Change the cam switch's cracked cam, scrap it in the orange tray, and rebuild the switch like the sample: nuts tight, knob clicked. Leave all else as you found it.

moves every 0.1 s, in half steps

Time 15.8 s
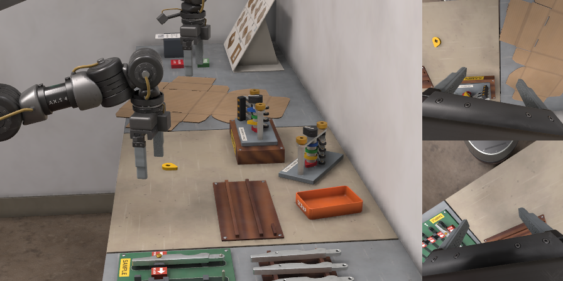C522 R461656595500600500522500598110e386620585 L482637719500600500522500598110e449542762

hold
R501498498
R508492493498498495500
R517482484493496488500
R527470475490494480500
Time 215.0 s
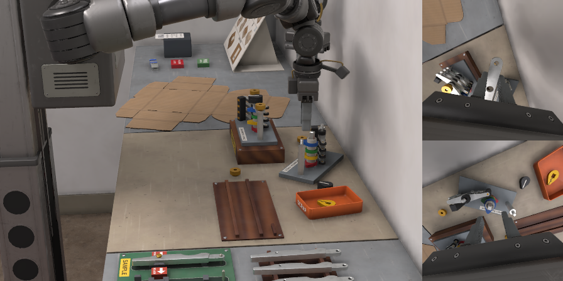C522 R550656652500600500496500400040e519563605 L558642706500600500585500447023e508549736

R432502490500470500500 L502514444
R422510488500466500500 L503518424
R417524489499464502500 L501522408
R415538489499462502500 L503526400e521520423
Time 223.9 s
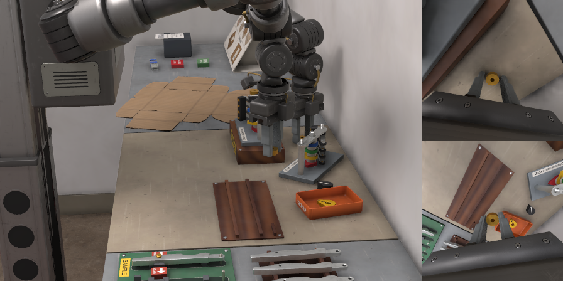C522 R528654607500600500563500578025e517547559 L556685700500600500580500560035e513586733

hold
L500500500501500498485
hold
L500498500500500500500
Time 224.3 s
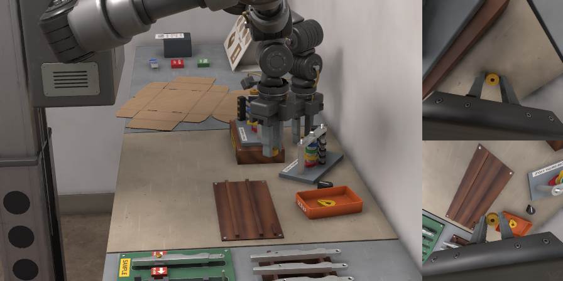C522 R527654607500600500563500578025e517547559 L556685700500600500580500560027e513586733

hold
hold
hold
R500498504 L500494500
R506498511 L500482500500500500490
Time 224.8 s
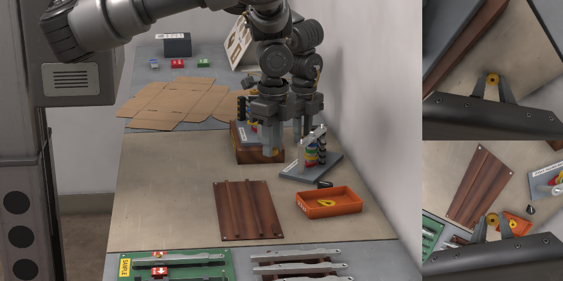C522 R528654607500600500563500578025e517547559 L556684700500600500580500560026e513586733

R513500524500496500500 L498458499500498500500e500466509
R521500539500494500500e508504539 L495430497500494500500e498448514
R532498555500494500500e511502556 L489412495500488500500e496442518
R544496571500492500500 L486406491500480500500e495440515
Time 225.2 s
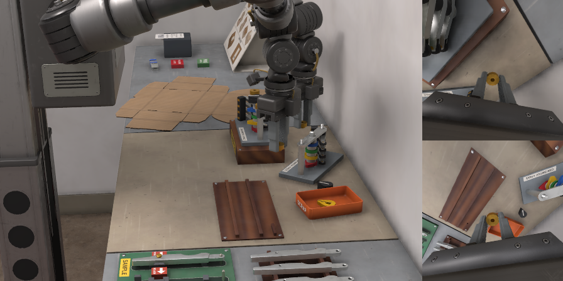C522 R533654615500600500560500580025e518548567 L555670699501600500577499564025e512576736

R547502579500490500500 L481424489499474502500e494444508
R551500584501488498500 L481440484499468502500e495446502
R546502577501490498500 L475464484501464503500e496462500
R542496566501492498500 L478470481500462500500e498470499
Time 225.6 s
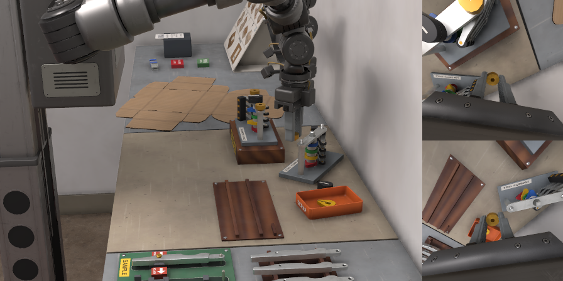C522 R543654632500600500554500584025e520551585 L551658696500600500561500580025e511566737

R530502549501494498500 L479482483500466500500e497486501
R518504533501496498500 L482488487500472500500e497490501
R509508518500498500500 L487490490500478500500e498486499
R506508507 L493490492500486500500e499482497
